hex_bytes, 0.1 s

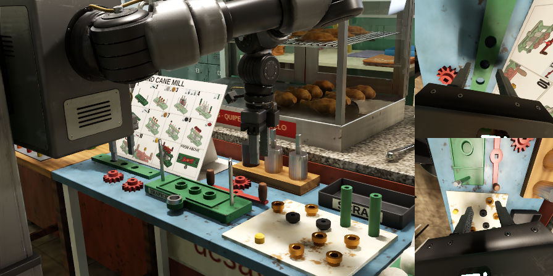R 107 399 1127, -1 100 0, 49 0 87, 50. L -297 510 1510, 0 100 0, 68 0 74, 57. Base. Camera 557, -1 30 95, 100 5 0

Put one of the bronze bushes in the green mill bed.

79D8308F38097F08E28C28008008008008008007BB800800800
